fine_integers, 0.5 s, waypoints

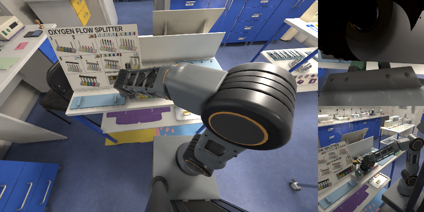R 369 305 51, 48 13 -86, 27 -96 0, 25. Base. Camera 8 166 495, 52 -1 -86, -1 -100 0
36930,30499,5149,-29406,-4098,-7937,2524,0,0,0

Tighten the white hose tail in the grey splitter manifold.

36930,30499,5149,-30504,759,-8134,0,16,6,-4
